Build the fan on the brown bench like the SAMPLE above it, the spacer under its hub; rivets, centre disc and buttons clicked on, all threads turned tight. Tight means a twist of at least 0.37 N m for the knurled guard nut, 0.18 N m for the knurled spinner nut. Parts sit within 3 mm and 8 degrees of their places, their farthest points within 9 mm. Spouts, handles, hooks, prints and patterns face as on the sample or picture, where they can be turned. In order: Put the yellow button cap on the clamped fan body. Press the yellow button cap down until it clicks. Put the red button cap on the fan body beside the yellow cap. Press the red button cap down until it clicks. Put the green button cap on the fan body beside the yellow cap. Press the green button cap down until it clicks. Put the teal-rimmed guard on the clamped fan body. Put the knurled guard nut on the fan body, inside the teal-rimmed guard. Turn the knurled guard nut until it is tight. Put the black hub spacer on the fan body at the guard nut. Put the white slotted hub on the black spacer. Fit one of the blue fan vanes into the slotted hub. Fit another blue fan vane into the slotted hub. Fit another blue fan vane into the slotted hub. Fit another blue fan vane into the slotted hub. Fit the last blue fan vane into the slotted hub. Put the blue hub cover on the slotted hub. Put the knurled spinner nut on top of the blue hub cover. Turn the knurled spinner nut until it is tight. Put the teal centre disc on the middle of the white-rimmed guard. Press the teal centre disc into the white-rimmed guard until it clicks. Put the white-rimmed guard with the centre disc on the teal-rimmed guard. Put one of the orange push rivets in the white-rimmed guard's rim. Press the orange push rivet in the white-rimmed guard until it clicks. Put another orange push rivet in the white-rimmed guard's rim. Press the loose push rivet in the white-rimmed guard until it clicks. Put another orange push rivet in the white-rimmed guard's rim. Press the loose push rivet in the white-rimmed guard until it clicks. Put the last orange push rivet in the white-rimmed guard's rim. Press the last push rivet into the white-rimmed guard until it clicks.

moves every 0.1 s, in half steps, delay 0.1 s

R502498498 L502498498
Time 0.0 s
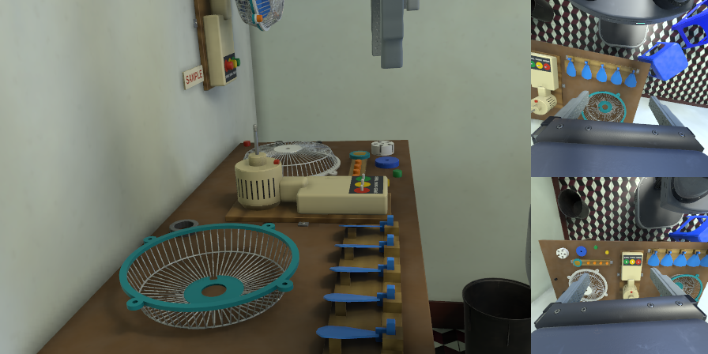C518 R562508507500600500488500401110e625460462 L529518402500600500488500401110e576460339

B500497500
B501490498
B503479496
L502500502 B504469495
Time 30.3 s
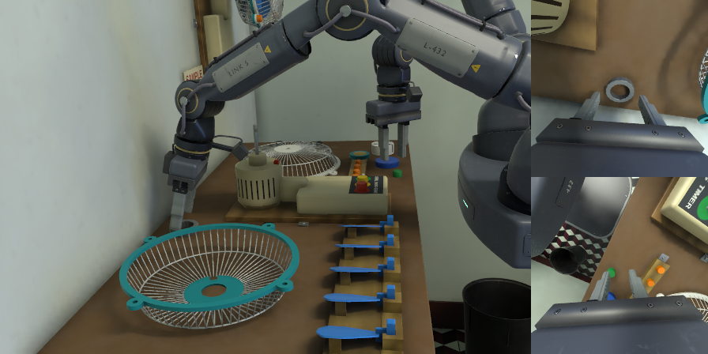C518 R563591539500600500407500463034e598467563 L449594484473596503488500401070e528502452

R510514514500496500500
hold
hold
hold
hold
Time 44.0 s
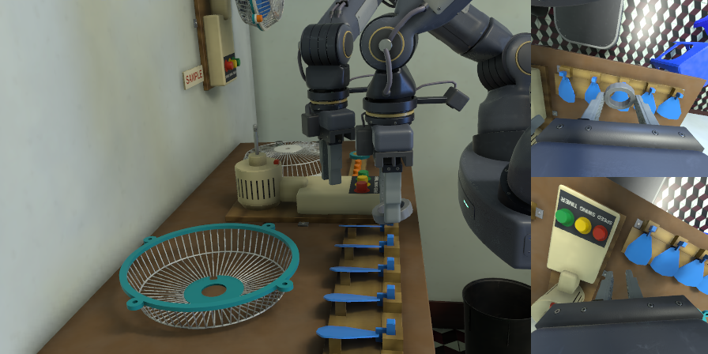C518 R519577473500600500532500405022e556489536 L535573425500600500489500401054e590461407

R486500475500466500500
R486500475500464500500
R484500475500464502500
R484500475500464502500
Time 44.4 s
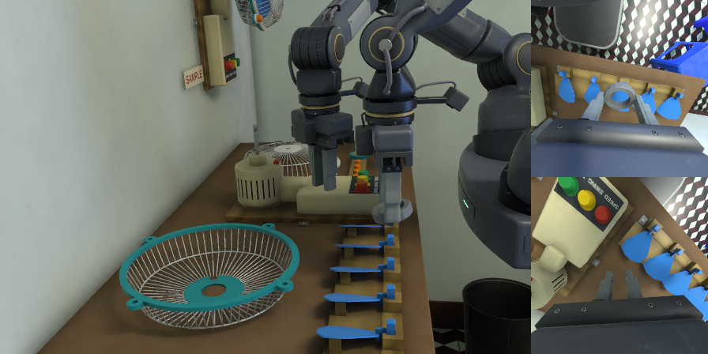C518 R515578466500600500560500420022e552495531 L535573425500600500489500401054e590461407

R486500475500464500500
R486502475500464500500
R486502475500464500500
R486500475498464502500
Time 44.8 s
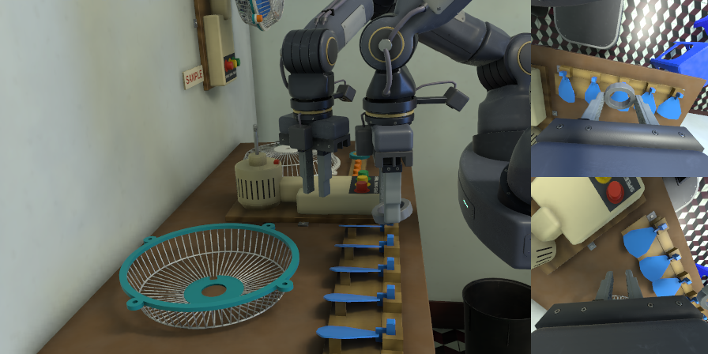C518 R511578460500600500579500439022e549500526 L535573425500600500489500401054e590461407

R486500475498464502500
R484500475500464500500e488530478
R484500475500464500500
R486500477500464500500
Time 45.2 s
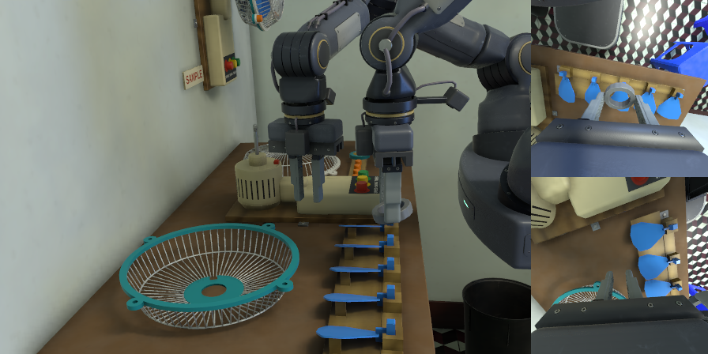C518 R508579455500600500592499460022e548504522 L535573425500600500489500401054e590461407

R486500477500464502500
R486502475500464502500
R486502475500464500500
R486502477500464500500
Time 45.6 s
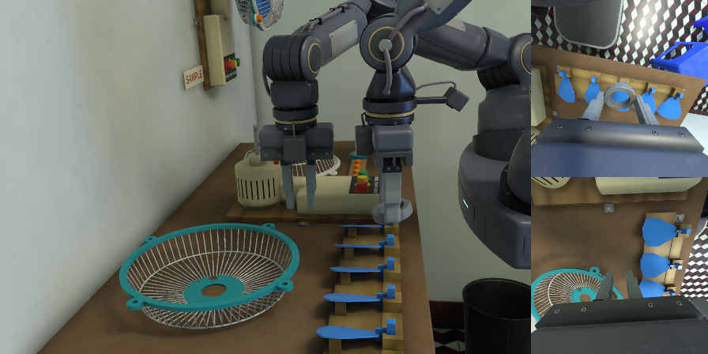C518 R504579450500600500599500487022e546508516 L535573425500600500489500401054e590461407

R486504477500464502500
R486508477500464502500
R488508478500464500500
R487510480500464500500
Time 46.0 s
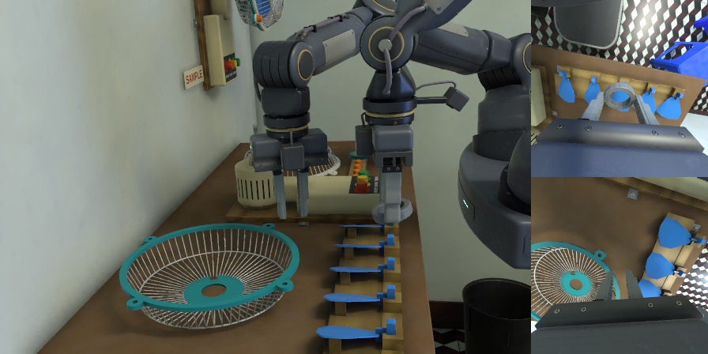C518 R500581444500600500598500518022e546515507 L535573425500600500489500401054e590461407

R489510482500466502500
R491510484500470502500
R494508489500476500500
R497506493500484500500
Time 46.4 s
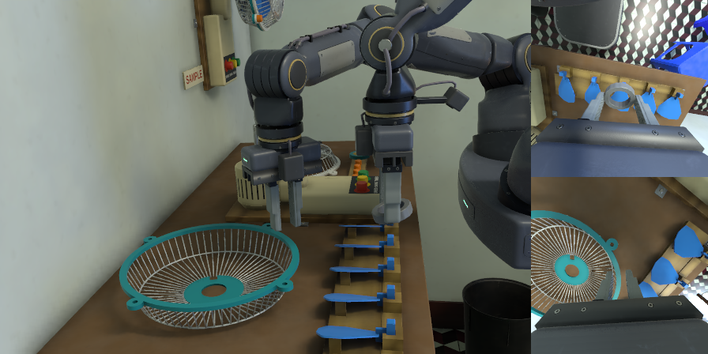C518 R498584440500600500591500541022e547520501 L535573425500600500489500401054e590461407

R498502498
hold
R502498500
hold
R504500501
R504508501
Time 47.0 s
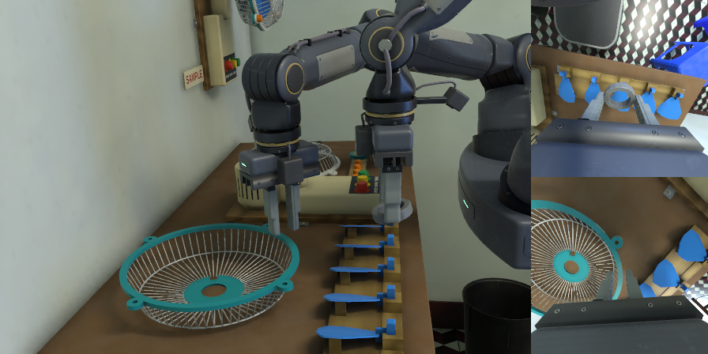C518 R497584439500600500590500543022e547520500 L535573425500600500489500401054e590461407

R502516502
R504518503
R504516501
R502510500
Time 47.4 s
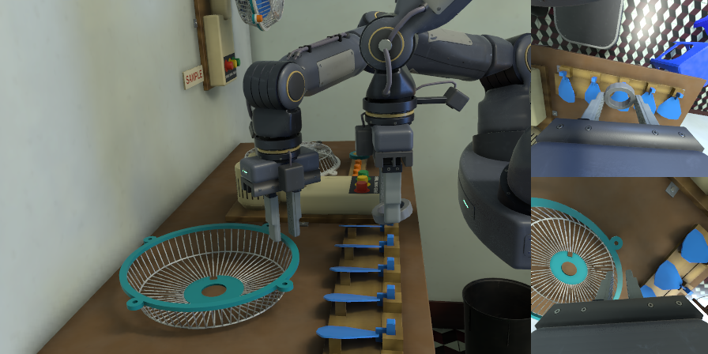C518 R498587439500600500590500543022e547522500 L535573425500600500489500401054e590461407

hold
hold
R504498503500500500478
hold
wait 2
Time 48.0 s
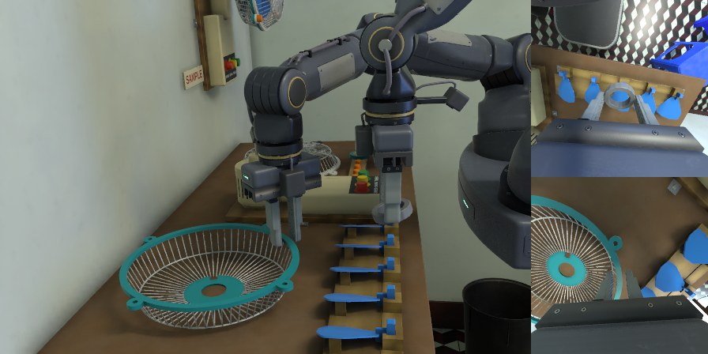C518 R498589439500600500590500543022e547522500 L535573425500600500489500401054e590461407

hold
hold
hold
hold
R502478500
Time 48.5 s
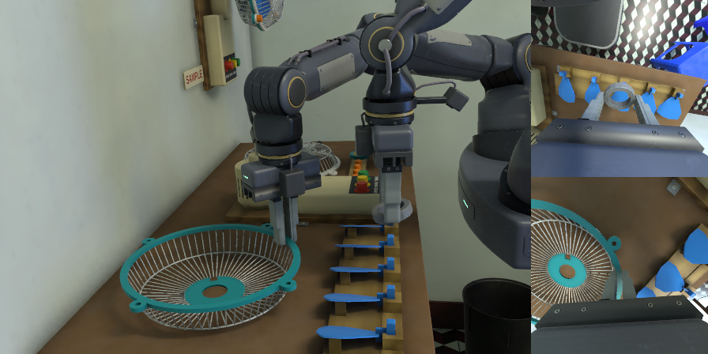C518 R498589439500600500590500543009e547522500 L535573425500600500489500401054e590461407

R502460502498500500500
R503450507498510502500e500480510
R504448513500518502500
R505442519500526502500
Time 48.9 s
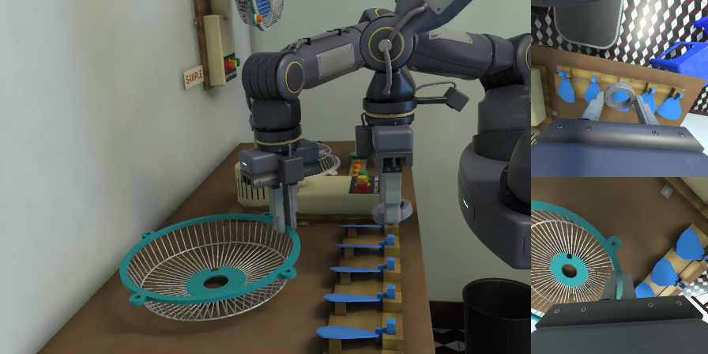C518 R498582440501600500591499541009e547520501 L535573425500600500489500401054e590461407

R506438525500534502500
R507438528500538502500
R507438528500536502500
R508440526498536502500
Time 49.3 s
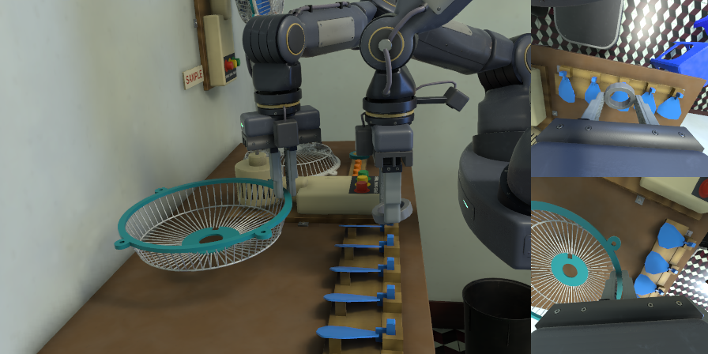C518 R499570445500600500599499517009e548511506 L535573425500600500489500401054e590462407

R508440526500536502500
R507442528500536502500
R507444528500536502500
R504452527500536500500e507480517
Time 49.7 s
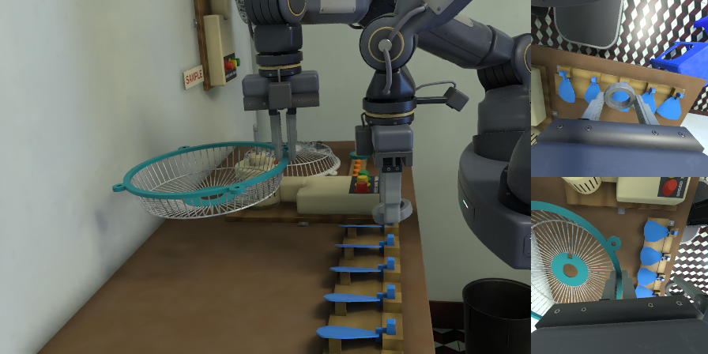C518 R500557450500600500599500489009e550503511 L535573425500600500489500401054e590462407

R502458525500536500500e504486515
R500464526500536502500
R498468526500536502500
R496472526500538502500
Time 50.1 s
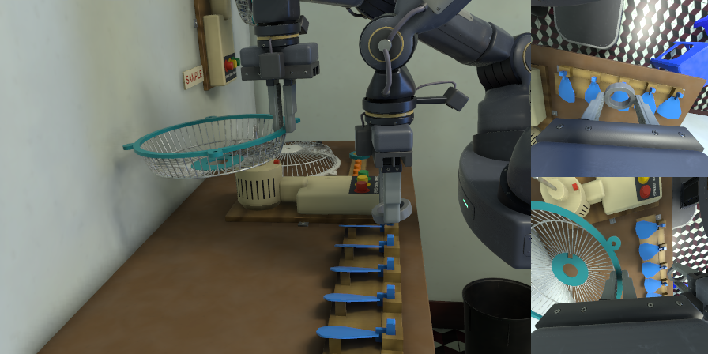C518 R500548456501600500592499461009e552499515 L535573425500600500489500401054e589461407

R496478524502536502500
R494482525502536502500
R492484525500536502500
R492486525500536502500
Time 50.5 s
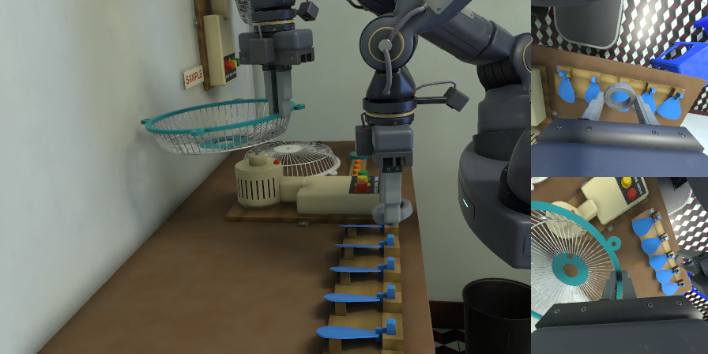C518 R499543461500600500577500436009e553496517 L535573425500600500489500401054e589461407

R492490525502536502500
R490490525502536502500
R488490522502536500500
R488492522502536500500
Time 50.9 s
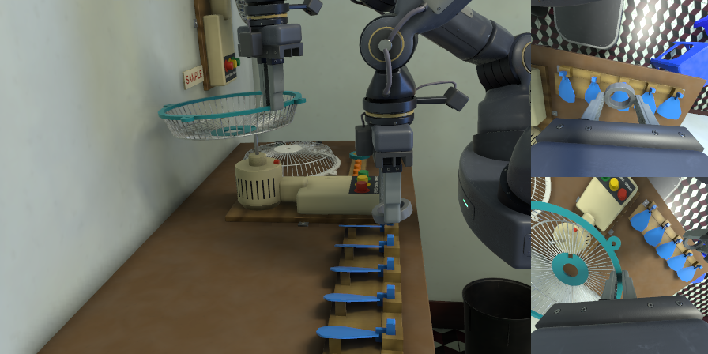C518 R496541467500600500553500415009e553495519 L535573425500600500489500401054e589461407

R490494523502536502500
R489492527502536502500
R490492525500536502500
R490494521500532500500e495508505
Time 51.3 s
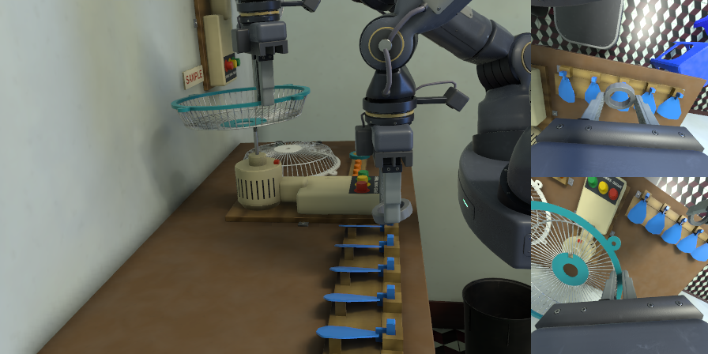C518 R493540471500600500531500405009e553494520 L535573425500600500489500401054e590461407

R493500517502524500500
R496520511502516500500
R499540508502508500500
R501554504
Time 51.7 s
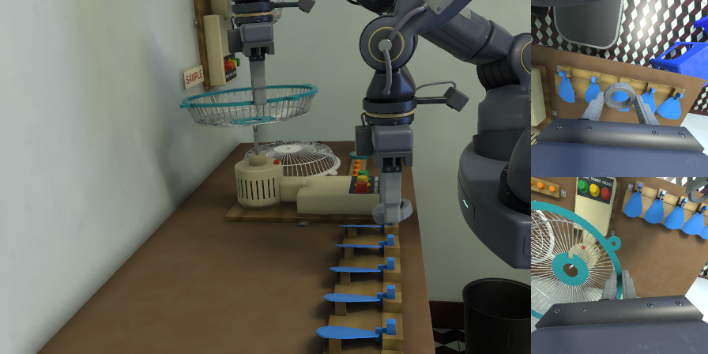C518 R491543474500600500510500401009e552496523 L535573425500600500489500401054e590461407

R504558503
R504552503
R502538502
R504518503
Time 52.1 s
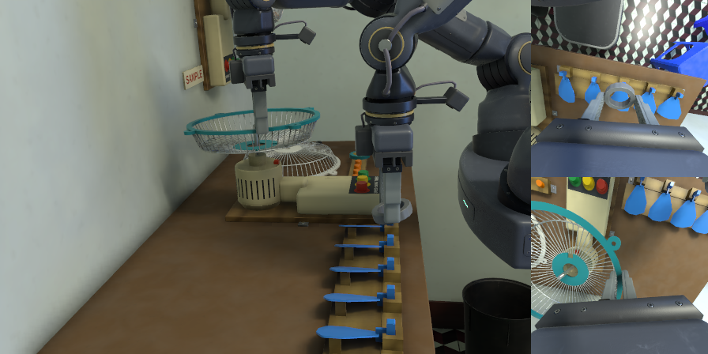C518 R491554475500600500510500401009e551497526 L535573425500600500489500401054e590461407

R504504503
hold
R502496502502502500500
hold
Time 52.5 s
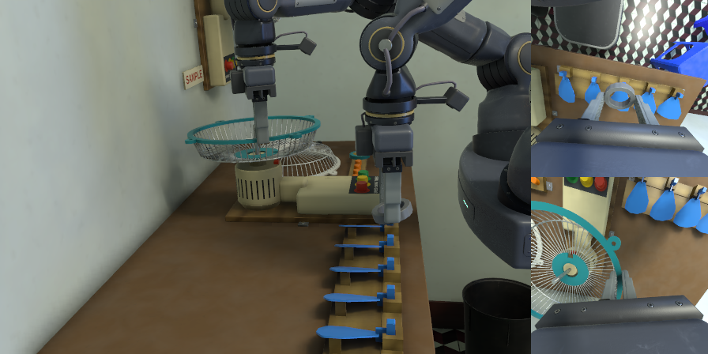C518 R491557475500600500510500401009e550498526 L535573425500600500489500401054e590461407

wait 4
R504496503
hold
hold
hold
R504502503508500503500
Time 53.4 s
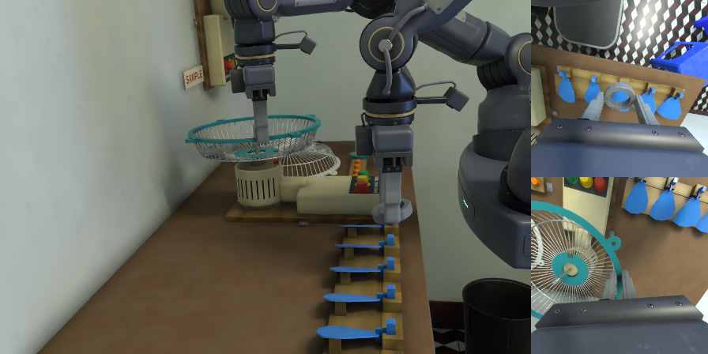C518 R491557475500600500509500400009e550498526 L535573425500600500489500401054e590461407

R504506501513502504500
R504510499
R504512501
R501520504
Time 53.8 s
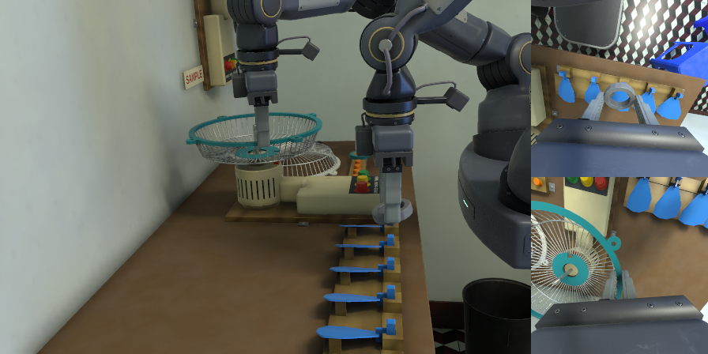C518 R491560475498600505508505401009e550498524 L535573425500600500489500401054e590461407

R502524502
R502520500
R504512503
R504504503
